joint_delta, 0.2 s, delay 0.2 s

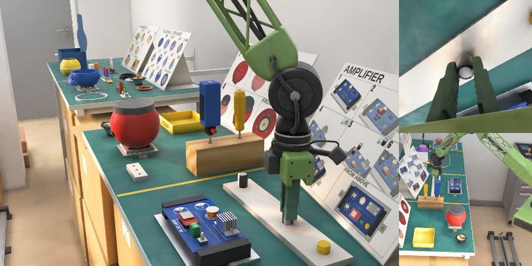R joints 0 59 87 0 35 -16, 974 -4 945, 0 0 -100, 27 -96 0, 20. Torso joints 839. Base. Camera 967 -709 1333, -21 93 -31, 98 22 -1

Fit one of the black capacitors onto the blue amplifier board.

R500480515500505545491 B500500500
